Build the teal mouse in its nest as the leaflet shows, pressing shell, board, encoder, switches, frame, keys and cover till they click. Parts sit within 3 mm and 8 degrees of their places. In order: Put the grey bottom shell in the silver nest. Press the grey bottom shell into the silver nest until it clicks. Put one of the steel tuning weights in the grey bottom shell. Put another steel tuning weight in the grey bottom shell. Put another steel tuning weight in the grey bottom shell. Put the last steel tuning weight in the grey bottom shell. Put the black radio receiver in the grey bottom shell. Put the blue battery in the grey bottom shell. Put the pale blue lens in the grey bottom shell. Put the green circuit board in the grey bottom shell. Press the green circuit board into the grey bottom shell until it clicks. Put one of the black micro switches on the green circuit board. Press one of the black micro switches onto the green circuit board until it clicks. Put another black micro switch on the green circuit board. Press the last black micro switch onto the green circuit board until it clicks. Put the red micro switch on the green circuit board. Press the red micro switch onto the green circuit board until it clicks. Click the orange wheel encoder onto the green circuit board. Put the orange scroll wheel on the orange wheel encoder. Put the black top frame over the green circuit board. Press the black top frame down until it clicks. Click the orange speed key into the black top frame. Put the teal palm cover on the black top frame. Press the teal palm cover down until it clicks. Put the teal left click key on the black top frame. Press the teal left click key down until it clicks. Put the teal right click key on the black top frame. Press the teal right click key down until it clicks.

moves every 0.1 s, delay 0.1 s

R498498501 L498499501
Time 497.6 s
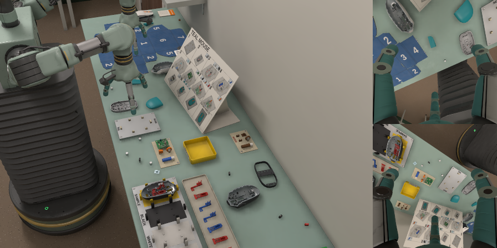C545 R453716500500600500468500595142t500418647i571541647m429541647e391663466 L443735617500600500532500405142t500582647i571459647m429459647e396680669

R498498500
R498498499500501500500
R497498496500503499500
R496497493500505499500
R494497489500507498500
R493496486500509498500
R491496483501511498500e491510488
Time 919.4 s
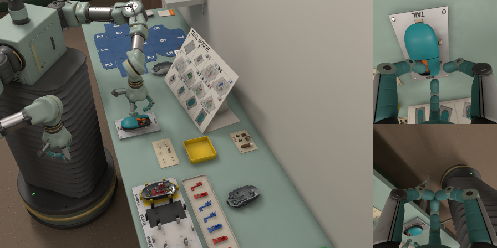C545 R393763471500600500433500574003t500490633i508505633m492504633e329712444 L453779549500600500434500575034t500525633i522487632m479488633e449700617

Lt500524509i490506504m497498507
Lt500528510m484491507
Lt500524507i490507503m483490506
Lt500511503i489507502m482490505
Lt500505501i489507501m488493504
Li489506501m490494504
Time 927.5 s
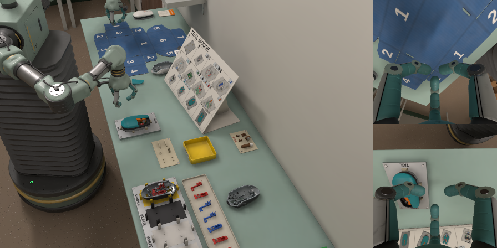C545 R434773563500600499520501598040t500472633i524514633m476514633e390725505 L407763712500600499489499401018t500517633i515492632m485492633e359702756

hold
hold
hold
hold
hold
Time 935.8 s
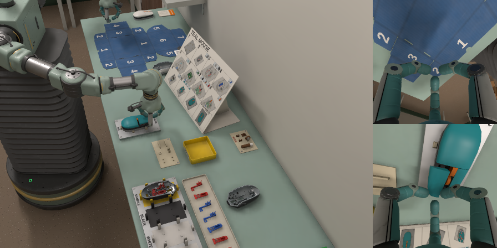C545 R467783542495599513497487599022t500479632i517510632m486508631e399722526 L402763716500600500492500400018t500517633i515492632m485492633e348702762

Rm499501501
Rm499501500
hold
Ri498497499
hold
R498499501
hold
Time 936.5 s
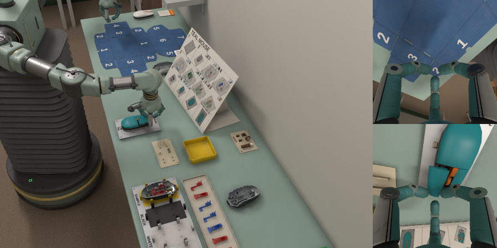C545 R467783542495599513497487599022t500479632i517510633m486508631e399722526 L402763716500600500492500400018t500517633i515492632m485492633e348702762

hold
R498498500
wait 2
R498499500
R497500501501500500500
R496501503
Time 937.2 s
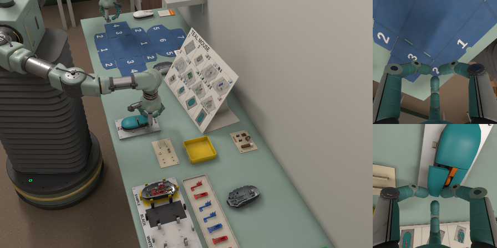C545 R467783542495599513497487599022t500479632i517510633m485508631e399722526 L402763716500600500492500400018t500517633i515492632m485492633e348702762

R496502505502499499500
R496502506
R495502506
R496502504
R496503502
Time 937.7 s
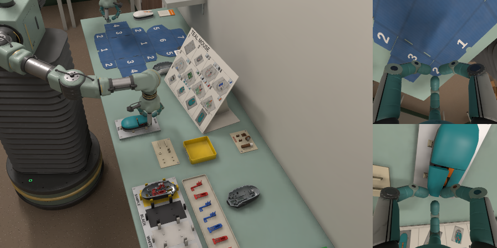C545 R465785544495599514497486599022t500479632i517510633m485508631e398723524 L402763716500600500492500400018t500517633i515492632m485492633e348702762

R497504500
R497504499501500500500
R497503499
R497502499
hold
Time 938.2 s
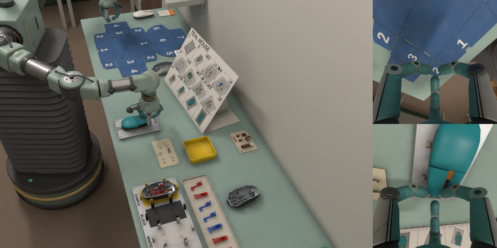C545 R465786544495599515497485599022t500479632i517510633m485508631e398724524 L402763716500600500492500400018t500517633i515492632m485492633e348702762

R498501500
hold
hold
R498500499
hold
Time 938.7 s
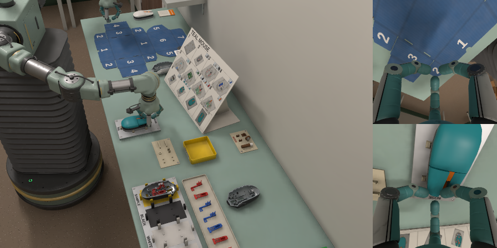C545 R465787545495599515496485599022t500479632i517510633m485508631e398725524 L402763716500600500492500400018t500517633i515492632m485492633e348702762

hold
Rt500501500
R498499500i499499499
Rt500499500i501500500
Rt500498500i502501500m498501500
